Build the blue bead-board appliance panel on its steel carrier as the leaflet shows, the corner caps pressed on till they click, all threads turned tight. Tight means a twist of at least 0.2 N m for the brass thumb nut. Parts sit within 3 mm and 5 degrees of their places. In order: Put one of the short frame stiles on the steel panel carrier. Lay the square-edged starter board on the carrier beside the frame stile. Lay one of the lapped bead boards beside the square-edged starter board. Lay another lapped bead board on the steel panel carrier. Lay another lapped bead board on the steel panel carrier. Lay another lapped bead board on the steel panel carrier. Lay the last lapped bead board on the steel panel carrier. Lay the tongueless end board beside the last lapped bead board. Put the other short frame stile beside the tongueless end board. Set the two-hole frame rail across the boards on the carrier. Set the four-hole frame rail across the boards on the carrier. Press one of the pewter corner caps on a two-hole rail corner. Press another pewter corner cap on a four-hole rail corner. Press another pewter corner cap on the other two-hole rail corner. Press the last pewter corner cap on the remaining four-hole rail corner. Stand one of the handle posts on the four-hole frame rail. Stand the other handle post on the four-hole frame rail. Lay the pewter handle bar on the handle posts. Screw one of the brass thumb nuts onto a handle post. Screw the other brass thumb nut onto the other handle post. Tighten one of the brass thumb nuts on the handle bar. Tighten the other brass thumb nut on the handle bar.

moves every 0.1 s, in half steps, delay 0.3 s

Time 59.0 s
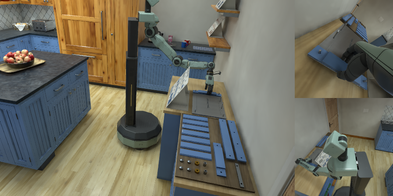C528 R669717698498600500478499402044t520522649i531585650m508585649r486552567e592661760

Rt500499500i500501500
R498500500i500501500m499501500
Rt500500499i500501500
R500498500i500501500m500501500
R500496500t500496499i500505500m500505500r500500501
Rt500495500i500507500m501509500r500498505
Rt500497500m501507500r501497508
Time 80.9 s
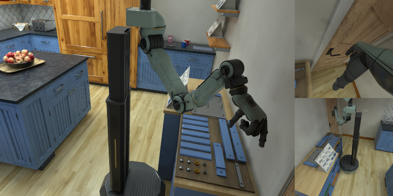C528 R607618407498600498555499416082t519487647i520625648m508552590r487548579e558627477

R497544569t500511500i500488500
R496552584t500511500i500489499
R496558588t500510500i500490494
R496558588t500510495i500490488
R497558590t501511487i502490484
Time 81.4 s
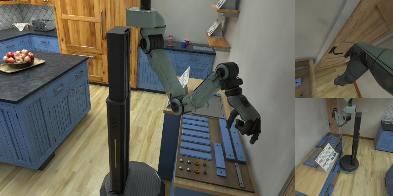C528 R607625416499600498555499416060t520501649i520608650m508552590r487548579e557635484

R495560590t502510484i501496492
R495560590t501505489i501497493
R497560590t501504492i501498497
R497560590t500505495i501496496m500500499r500500499
R497560590t500501499i500500501m501500500r500500501
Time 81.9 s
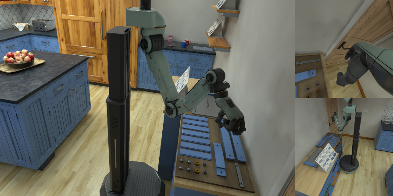C528 R605641441499600497555498416034t521518637i521591634m508552590r487548579e552653504

R497558590t500500499i500501500
R496558588m500500501r500500501
R494560588
R494558588
R496556586502498500500
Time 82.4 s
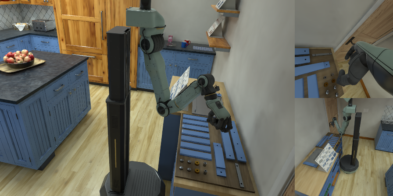C528 R604659468499600498555499416030t522523630i522590632m508552589r487548580e538666530

R497552580502492500500
R498540561502478502500
R497530543502468502500
R497524533502464500500
R499520529502464500500
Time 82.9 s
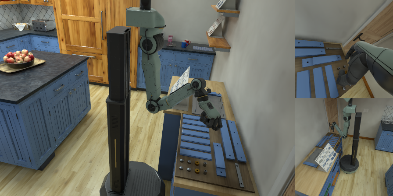C528 R603674492498600498559499419030t522523629i522590631m508552590r487548580e521671545

R499518529500464500500
R498518527500462500500
R498518527502462500500
R498516525502464502500
R498516523502464502500
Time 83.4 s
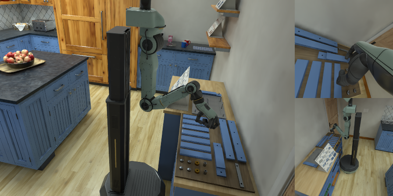C528 R603680500498600497580500441030t522523629i522590631m508552590r487548580e514671548

R500516522502464500500
R500516524500466500500
R498514525500464500500
R498514523502464502500
R499514520502464502500
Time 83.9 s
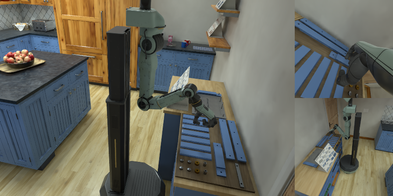C528 R602685507498600497596501473030t522523629i522590631m508552590r487548580e510671551

R499514520500464500500
R500516522500464500500
R500516522502464502500
R500514522502464502500
R499516520502466502500
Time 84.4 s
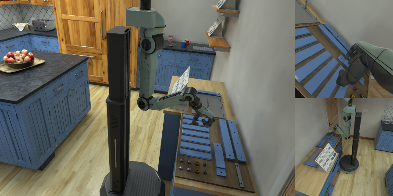C528 R602689513498600496600502507030t522523629i522590631m508552590r487548580e510671551

R497516521500466502500
R498514523500464502500
R500516522502464500500
R500516522502464500500
R500516522502464502500
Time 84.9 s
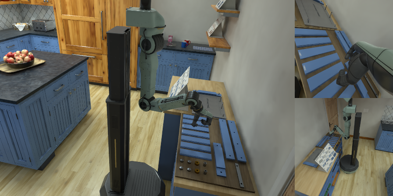C528 R602693519498600496591503541030t522523629i522590631m508552590r487548580e513671549

R500516522500464502500
R498518523500464502500
R498520523502464502500
R500520524502464502500
R498522525500464502500
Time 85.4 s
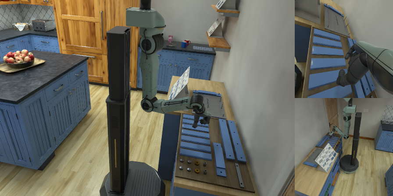C528 R602698526499600496569504572030t522523629i522590631m508552590r487548580e518671546

R498524525500464500500
R500526526502466500500
R498528525502466502500
R499534518500470502500
R500534512500480500500
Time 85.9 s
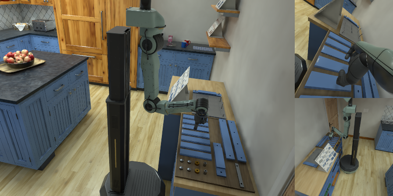C528 R601704532499600496543504590030t522523629i522590631m508552590r487548580e521671544

R499520504500490500500
hold
hold
R499518496
R501538494
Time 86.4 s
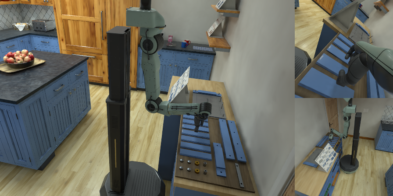C528 R601712537499600496521504598030t522523629i522590631m508552590r487548580e524670544

R501542494
R499536496
R498530498
R500524500
R500512500
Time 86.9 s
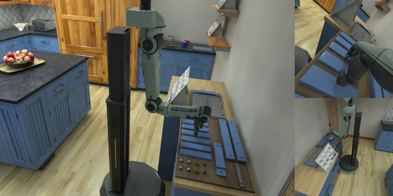C528 R601718536499600496521504598030t522523629i522590631m508552590r487548580e524670544

hold
hold
Rt500503499i500497499
Rt500505499i500495499
hold
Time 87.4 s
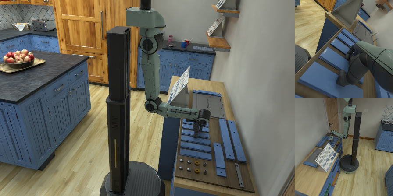C528 R601723536499600496521504598030t522523629i522590631m508552590r487548580e523670544

Rt501504500i501495500
Rt500501500i500498500m500500499r500500499
Rt501504499i501495498m500500497r500500497
R500502500t500508498i501492497m500499496r500500496
Rm500500496
Rt500509497i501491497m500500496r500500496
Rm500500496
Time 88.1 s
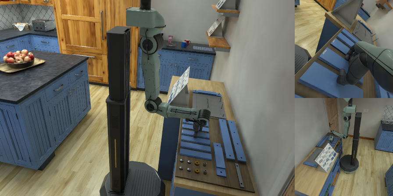C528 R601723536499600496521504598025t522525629i522587630m508552588r487548578e523670544

Rm500500496r500500497
Rt501509498m500500496r500501497
hold
R503488506m500500496r500501497
R506466513
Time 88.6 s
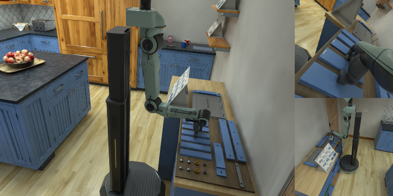C528 R601723536499600496521504598025t522526629i522587630m508552582r487548573e523670544

R513448530m500501497r500501497
R524442557
R535446575500498500500
R538450585502496500500m500501499r500502499
R539454589502494500500
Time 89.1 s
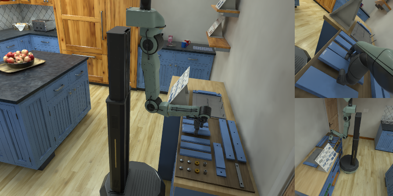C528 R602717539499600496521504598025t522525629i522586630m508552577r487550569e524670544

R539458591502492500500
R541458590502492500500
R542458592502492500500
R542460592502490500500
R542460592502490500500
